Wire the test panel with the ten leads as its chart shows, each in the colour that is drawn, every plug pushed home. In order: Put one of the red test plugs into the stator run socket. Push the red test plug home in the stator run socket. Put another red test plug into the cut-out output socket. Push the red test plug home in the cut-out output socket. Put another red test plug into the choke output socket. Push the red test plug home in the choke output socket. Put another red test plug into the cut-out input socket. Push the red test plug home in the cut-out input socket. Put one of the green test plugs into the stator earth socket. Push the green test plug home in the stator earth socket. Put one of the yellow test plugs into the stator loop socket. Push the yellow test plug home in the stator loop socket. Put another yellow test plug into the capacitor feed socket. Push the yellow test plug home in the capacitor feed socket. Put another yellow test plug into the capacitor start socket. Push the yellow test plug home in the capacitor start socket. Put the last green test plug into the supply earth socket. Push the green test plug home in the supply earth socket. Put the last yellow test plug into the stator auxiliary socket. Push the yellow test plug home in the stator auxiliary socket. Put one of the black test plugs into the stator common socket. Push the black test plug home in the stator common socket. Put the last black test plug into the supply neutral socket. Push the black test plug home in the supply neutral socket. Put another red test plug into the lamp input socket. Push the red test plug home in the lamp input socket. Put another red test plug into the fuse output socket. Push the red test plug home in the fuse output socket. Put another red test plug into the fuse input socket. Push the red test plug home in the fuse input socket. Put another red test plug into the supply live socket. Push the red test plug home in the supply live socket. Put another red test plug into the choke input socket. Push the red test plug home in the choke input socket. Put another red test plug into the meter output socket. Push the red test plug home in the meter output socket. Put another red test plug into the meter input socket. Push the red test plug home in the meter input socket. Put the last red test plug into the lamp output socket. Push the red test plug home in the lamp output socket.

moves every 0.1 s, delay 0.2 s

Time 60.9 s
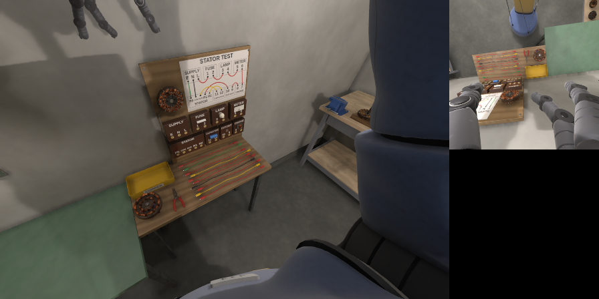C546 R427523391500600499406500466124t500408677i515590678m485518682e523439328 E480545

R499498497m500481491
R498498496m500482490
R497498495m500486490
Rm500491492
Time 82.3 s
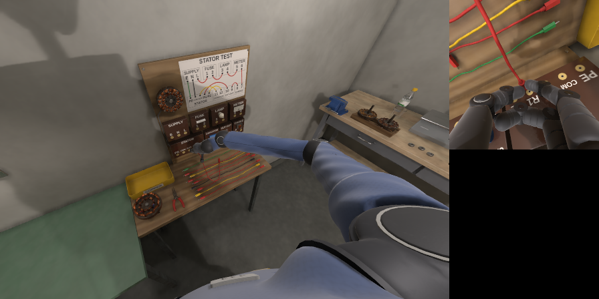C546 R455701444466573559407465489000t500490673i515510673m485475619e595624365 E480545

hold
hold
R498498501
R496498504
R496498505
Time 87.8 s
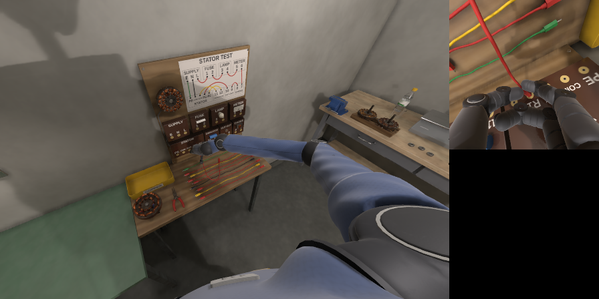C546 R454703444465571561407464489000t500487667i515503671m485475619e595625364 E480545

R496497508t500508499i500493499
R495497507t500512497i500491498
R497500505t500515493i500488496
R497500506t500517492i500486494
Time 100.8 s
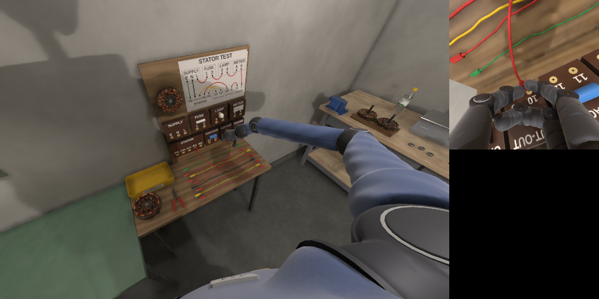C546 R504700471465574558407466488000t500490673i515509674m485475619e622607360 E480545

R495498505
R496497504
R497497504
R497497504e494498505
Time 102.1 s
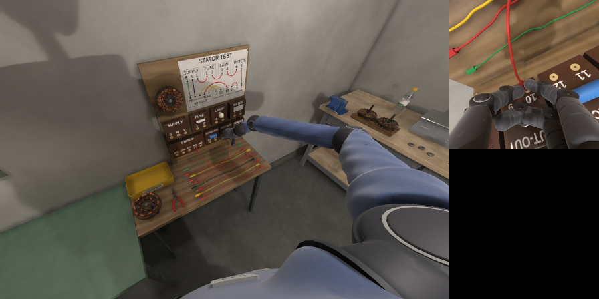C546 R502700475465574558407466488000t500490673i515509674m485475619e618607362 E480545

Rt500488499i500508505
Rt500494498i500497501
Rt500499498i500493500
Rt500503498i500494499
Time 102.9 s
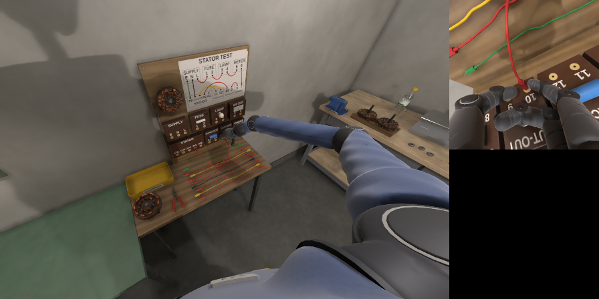C546 R502700475465574558407466488000t500476669i515515678m485475619e619607362 E480545

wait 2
R501499494502501501500
R503500490503502502500
R504504490503503502500
R502506494
R500506496
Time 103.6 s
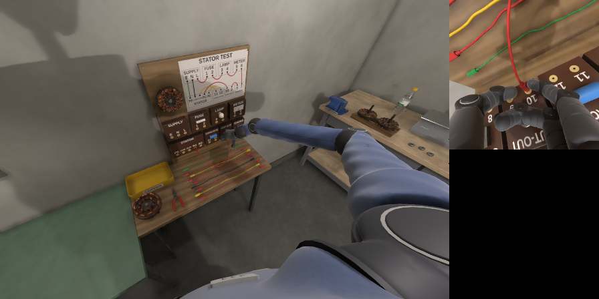C546 R503701473465572560407465489000t500476669i515515678m485475619e621607361 E480545

R499501499501500500500
hold
hold
hold
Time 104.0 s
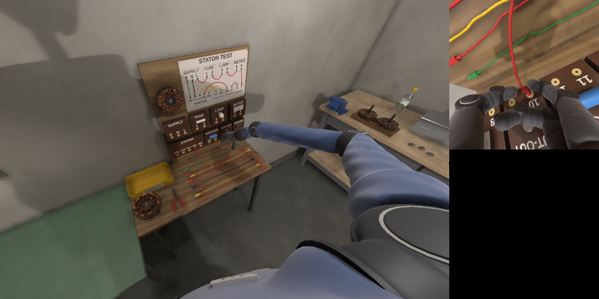C546 R503703472465571561407464489000t500476669i515515678m485475619e622609359 E480545

R500498498
hold
R500498498
hold
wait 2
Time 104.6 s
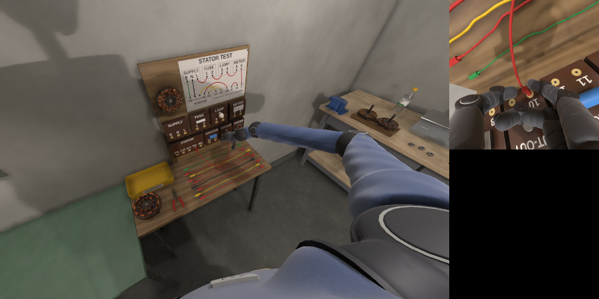C546 R503703472465571562407464489000t500476669i515515678m485475619e622609359 E480545

Rt500513499i500486493
hold
Ri500488494
Rt500504500i500493497
Rt500508496i500489494
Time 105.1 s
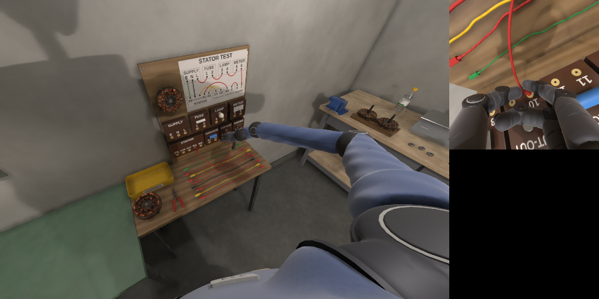C546 R503703472465571562407464489000t500486669i515505673m485475619e622609359 E480545

Rt500509494i500485491
Rt500509495i500483490
Rt500509495i500483490
Rt500510494i500483489
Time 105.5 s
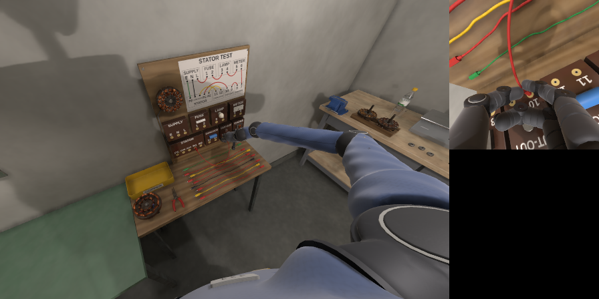C546 R503703472465571562407464489000t500487668i515504672m485475619e622609359 E480545

hold
hold
hold
R498498501
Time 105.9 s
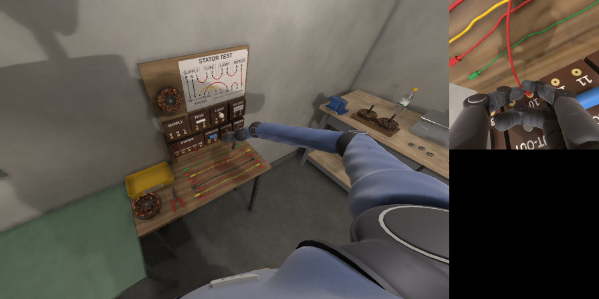C546 R503703472465571562407464489000t500488667i515503672m485475619e622609359 E480545

R496498504
R494497506501501500500
R494496507t500504500i500494499
R494496508t500507498i500492498
R494496508t500511496i500490497
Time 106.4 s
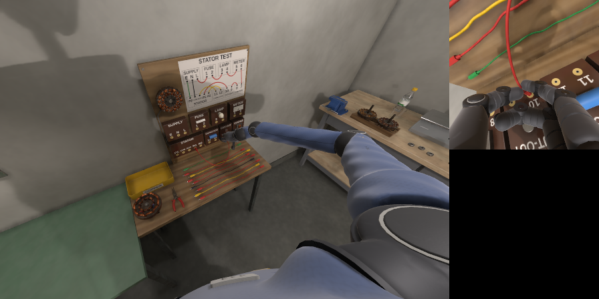C546 R503703473466571562407464490000t500487667i515503671m485475619e620609360 E480545

R494497508t500515493i500488496
R495498508t500518491i500487495
R496500507t500519490i500486494
R496499506
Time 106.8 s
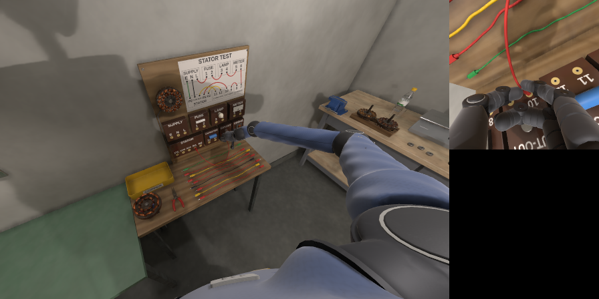C546 R501703475466571562407464490000t500487667i515503672m485475619e618610362 E480545

Rt500503500i500495497
R496497506t500506498i500492495
R497497505t500508496i500490493
R498497502t500511494i500487492
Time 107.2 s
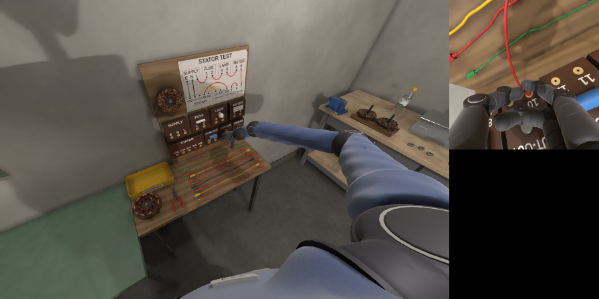C546 R501703475466571562407465490000t500488667i515503672m485475619e618610362 E480545

R498497501t500513493i500484491
R499497500t500514492i500485492
hold
hold
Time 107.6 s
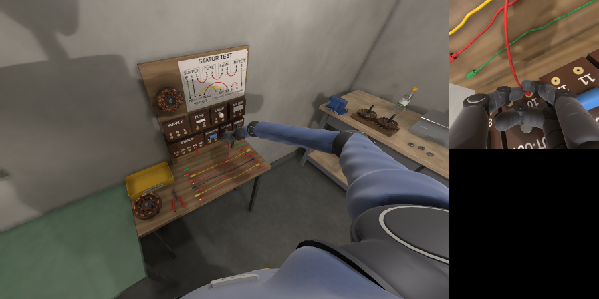C546 R502703474466571562407464490000t500488666i515504671m485475619e619610361 E480545

Rt500489501i500505504
Rt500484503i500507505
Rt500486502i500506505
Rt500485502i500506505
Rt500489502i500504504
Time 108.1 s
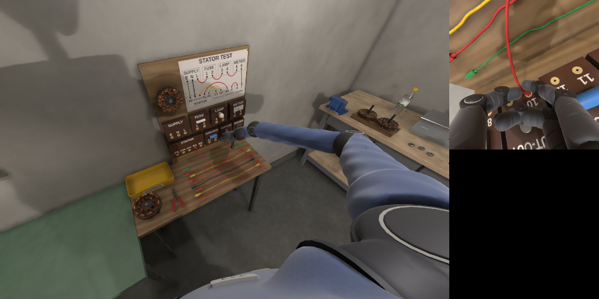C546 R502703474466571562407464490000t500478668i515507674m485475619e620610360 E480545

R500498499500500500500t500494502i500502503
Rt500499501i500498500
Ri500496498
Rt500501500i500496497
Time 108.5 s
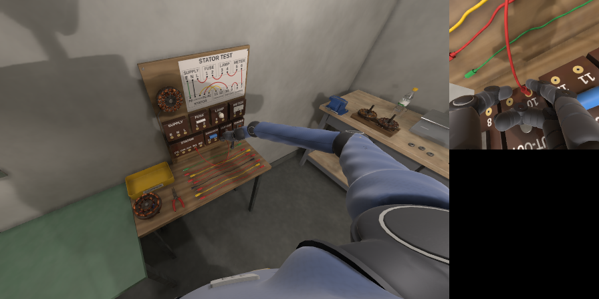C546 R502703474466571562407464490005t500466670i515512679m485475619e620610360 E480545

Rt500501500i500495496
Ri500495496
Ri500494496
R501496498i500494496
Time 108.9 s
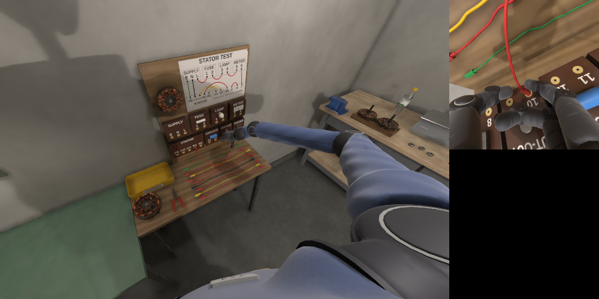C546 R502703474466571562407464490002t500467670i515509676m485475619e620610360 E480545

R503489493
R507483486500499500500i500497499
R514482475500496500500i500500502e524486491
R519486465500492499500i500503504
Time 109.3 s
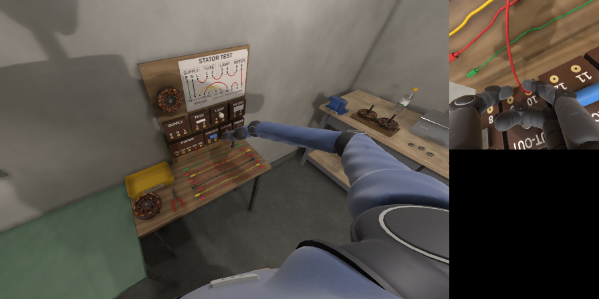C546 R503700472466570562407464490000t500468670i515505673m485475619e621609360 E480545

R522489457499489499500t500501500i500503503
R520493452499487499500
R508496454499484498500i500501501
R491500458499481498500i500501500
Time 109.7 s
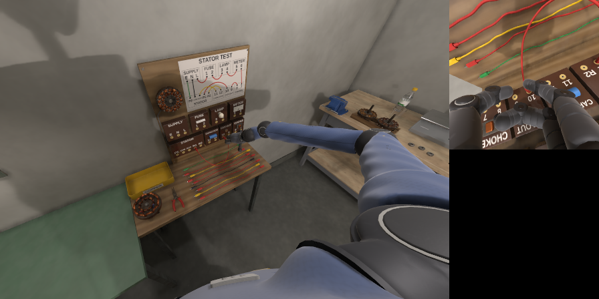C546 R511695458460571558409465479000t500468670i515507676m485475619e634603354 E480545

R472503466499480498500e497496504
R461507472499480497500
R454507477499480497500
R452507478499480497500
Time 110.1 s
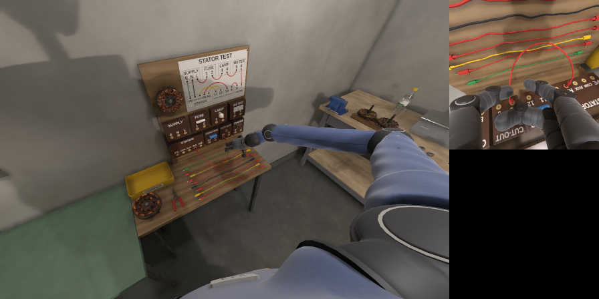C546 R505696442449573545416468457000t500468670i515508676m485475619e640599350 E480545

R452506479499480497500
R452507478499480497500e466506522
R451506479500481498500e463505523
R451506479500481498500
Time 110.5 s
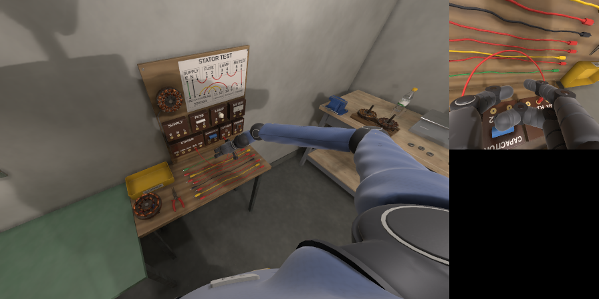C546 R483701431441576527432471432000t500468670i515508676m485475619e626603359 E480545

R451506480501481497500
R452507479501481497500
R452507480501481497500
R452507480501481497500e450501521
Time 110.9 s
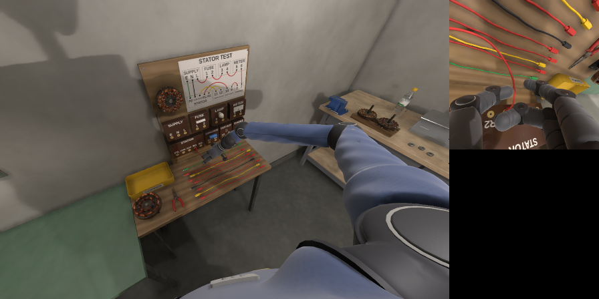C546 R462704423438578511453474416000t500468670i515508676m485475619e610605368 E480545

R452509483501481497500e446499521
R453512488501481498500e443500519
R459518498501483498500
R468522508501486498500
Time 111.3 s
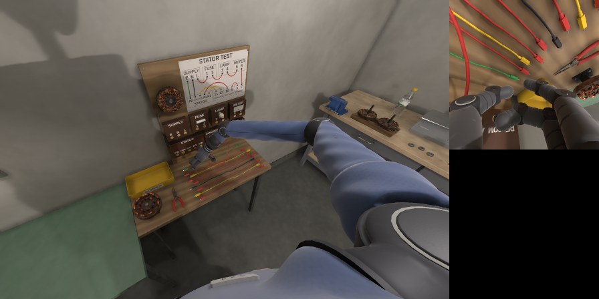C546 R445708416440580497474476406000t500469670i515508676m485475619e594605374 E480545

R479521514501491498500
R487518515501494499500
R492513511501496499500
R495508507
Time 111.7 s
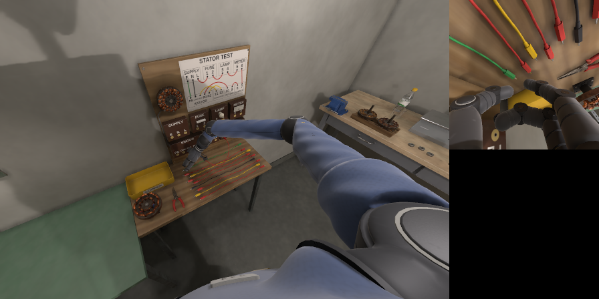C546 R434717420443581486491477403000t500469670i515508676m485475619e573606379 E480545

hold
R499499500501500500500
hold
R499499499
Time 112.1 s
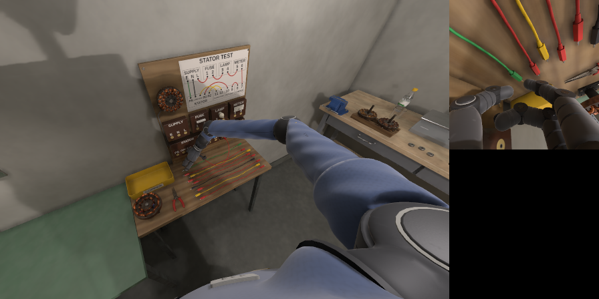C546 R432721423444581485494478403000t500469670i515508676m485475619e565607380 E480545

Rt500494500i500492494
hold
Ri500492494
hold
hold
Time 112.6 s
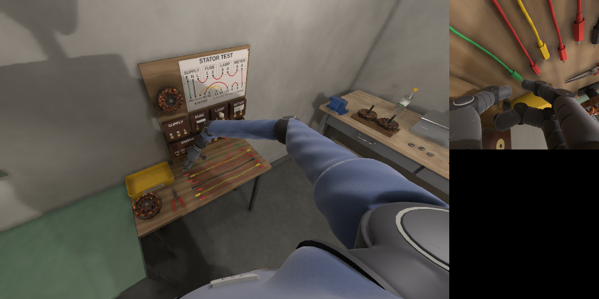C546 R432721423444581486494478403002t500464670i515502672m485475619e565607380 E480545

hold
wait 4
R499507499
R499516499
R499518499500499499500
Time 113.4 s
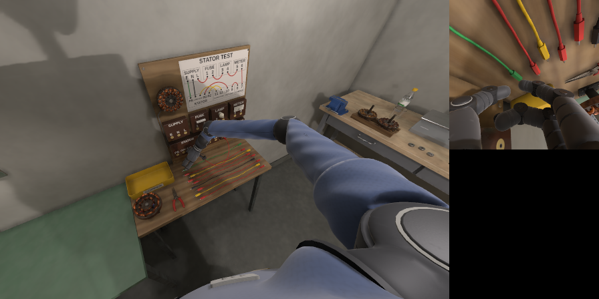C546 R432721423444581486494478403002t500463670i515499669m485475619e565607380 E480545

R500513499
R500506499
hold
Rt500502499
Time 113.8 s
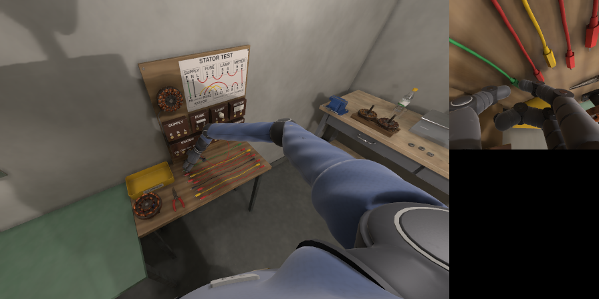C546 R431727423444582485495478403002t500463670i515499669m485475619e562610379 E480545

hold
Rt500501500
Rt500519499i500499499
Rt500517501
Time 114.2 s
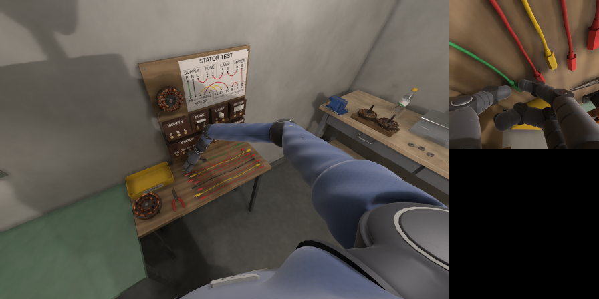C546 R432728423444582485495479402000t500465669i515498669m485475619e562610379 E480545

Rt500517500i500498499
Rt500519497
Rt500522493i500494498
Rt500523491i500490496
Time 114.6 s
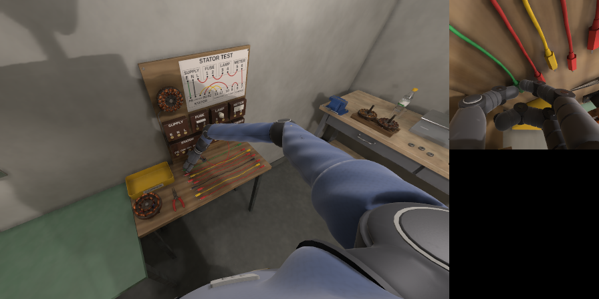C546 R432728424444582485495479402000t500481671i515502671m485475619e562610379 E480545

Rt500523490i500485494
Rt500523490i500484492
Ri500483490
Rt500520491
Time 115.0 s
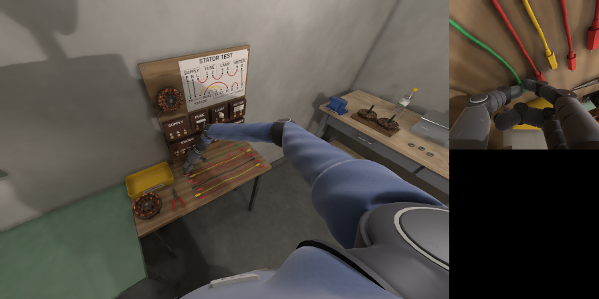C546 R432727424444582485495479402000t500486672i515506673m485475619e562610379 E480545

Rt500516492i500482490
Rt500511494i500482490
Rt500506496
R499499497
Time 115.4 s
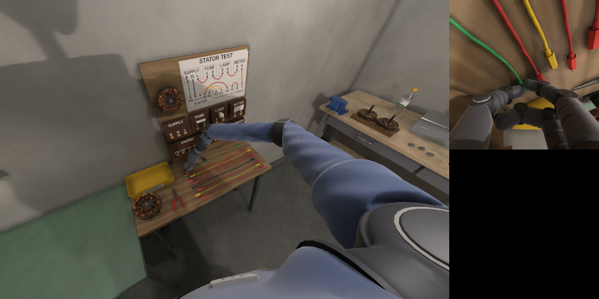C546 R432727424444582485495479402000t500488673i515508673m485475619e562610379 E480545

R499497497
R499492498t500502497i500488495
R499486496500501500500t500500498i500485493
R499478488500503500500t500499498i500484492
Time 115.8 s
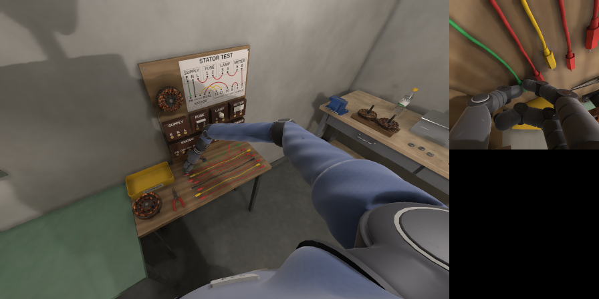C546 R432727423444582485495478403000t500486673i515505672m485475619e562610379 E480545

R499472477500505500500t500502497i500483489
R498465467500507501500t500506497i500483489
R497461461499509500500t500512495i500486490e530494497
R496459459499510500500t500510496i500499499e526493498
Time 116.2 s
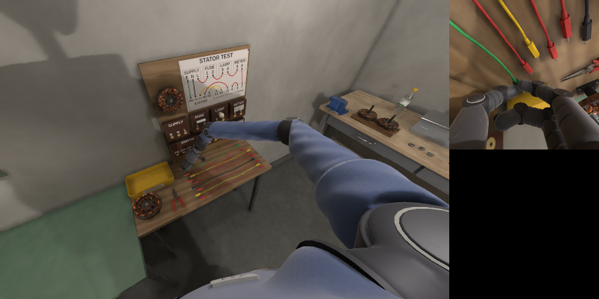C546 R431718417444582488489479403000t500480673i515495667m485475619e569608379 E480545

R495458459499509500500i500504502
R496460458498509500500i500504503
R496458459498509500500i500503502
R496459458499509500500i500502502
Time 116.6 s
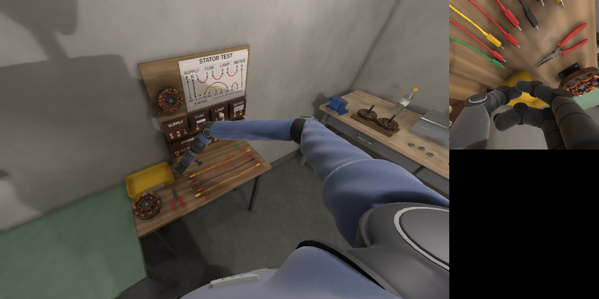C546 R430701401442582496475478406000t500485671i515495666m485475619e581606378 E480545

R496459459499509500500
R496460458499509500500e503490503
R495459459499509500500e499488505
R495459459499509500500e494488506
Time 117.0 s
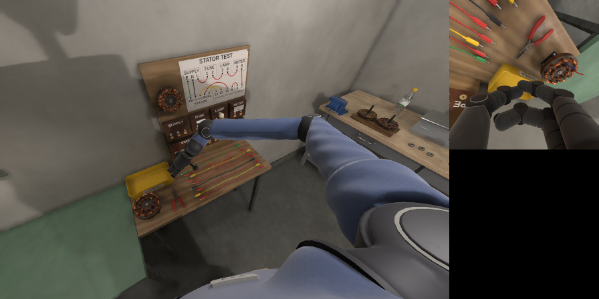C546 R429684384442582503462477410000t500487671i515497667m485475619e586603378 E480545

R496459459499509500500e488487507
R496459459499510500500e483484509
R497464464499511499500
R499486488498514499500
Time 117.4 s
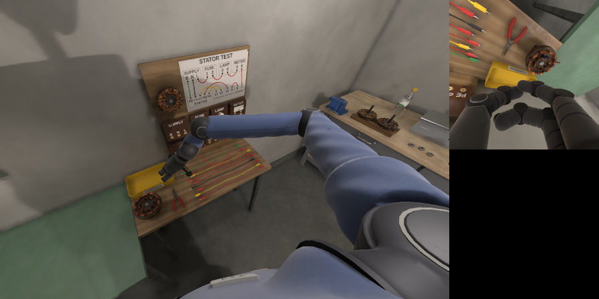C546 R427665365443581512448475418000t500487671i515497667m485475619e581596382 E480545

R502511515498516500500
R504528533498517500500
R506533540499517500500
R506535541500517500500
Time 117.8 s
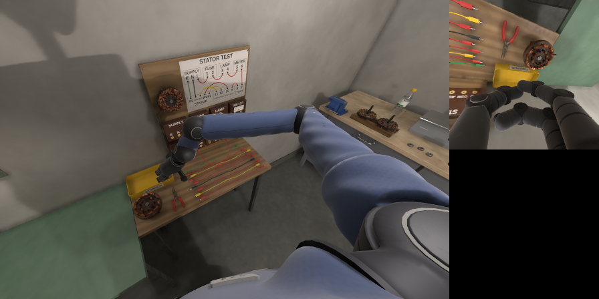C546 R428666369447582522432473432000t500487671i515497667m485475619e578598382 E480545

R506535541500516500500e508517493
R505536541500516501500e505517492
R505535542500517501500e503518492
R506536541500517501500e500519492
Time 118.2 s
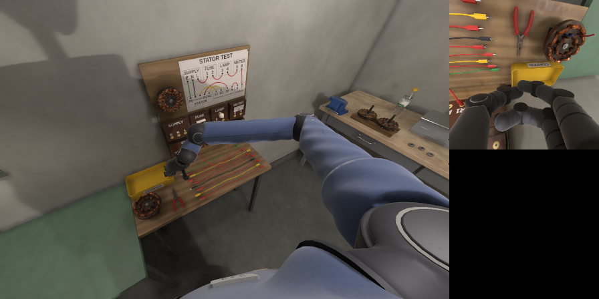C546 R431679384452582531419473448000t500487671i515497667m485475619e579603380 E480545

R505535542500516501500e498517493
R503533542500515501500
R500528541500515501500
R496521537500512500500
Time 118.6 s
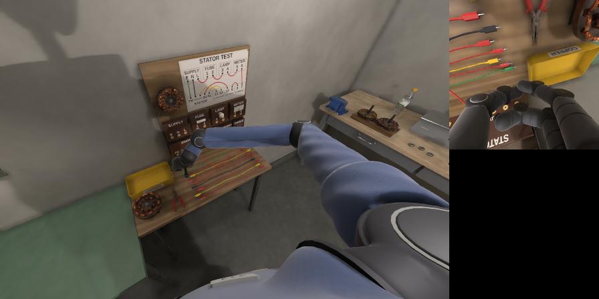C546 R433694403460582541410471469000t500487671i515497667m485475619e579610377 E480545

R493514533501509500500
R490506526501506500500e484501502
R492503519501504500500e487499503
R494499510
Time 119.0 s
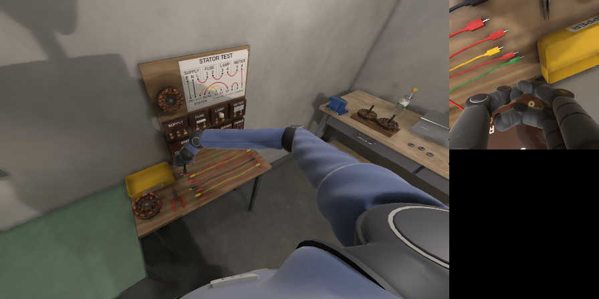C546 R432703418466582546406470484000t500487671i515497667m485475619e573615376 E480545

R498499502
hold
R500499499
hold
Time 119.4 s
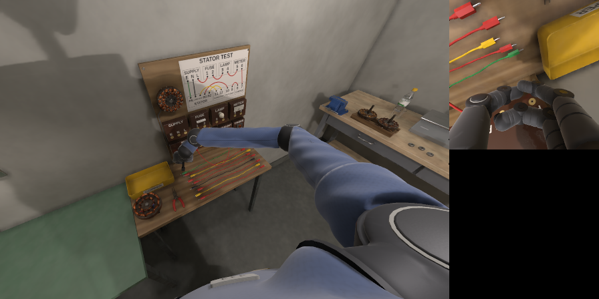C546 R430703422467582547406471486000t500487671i515497667m485475619e569614377 E480545

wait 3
Rt500493499
Rt500488499
Rt500488500
Rt500486501
